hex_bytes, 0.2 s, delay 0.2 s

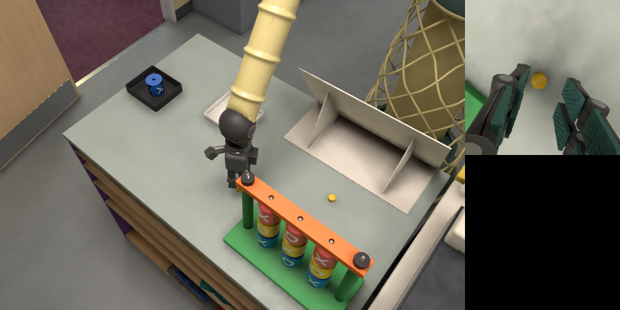R -13 983 615, 0 100 0, 21 0 98, 38. Camera 1045, -3 82 57, 100 3 0

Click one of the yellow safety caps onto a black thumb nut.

8057E38DC800800800A9A
